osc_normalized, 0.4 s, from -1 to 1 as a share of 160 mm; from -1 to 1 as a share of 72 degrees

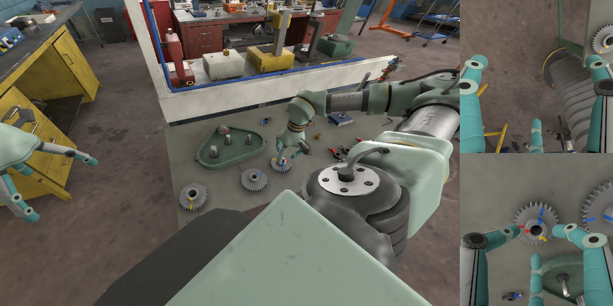R 267 -513 74, 0 1 -100, 76 65 1, 54, tips 0 -35 147, 30 18 146, -30 17 147. L 494 121 280, 0 0 -100, 0 -100 0, 142, tips 0 82 147, 71 -41 147, -71 -41 147. Base. Head -41 50. Camera 83 -53 608, 49 -43 -76, -66 -75 0

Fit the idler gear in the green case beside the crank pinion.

[-0.001, -0.002, -0.184, 0.000, 0.000, 0.000, 0.30, 0.000, 0.009, -0.001, -0.004, -0.006, 0.000, 0.007, -0.006, -0.002, 0.000, 0.000, 0.000, 0.000, 0.000, 0.000, -1.00, 0.000, 0.000, 0.000, 0.000, 0.000, 0.000, 0.000, 0.000, 0.000, 0.000, 0.000, 0.000, 0.000, 0.000]
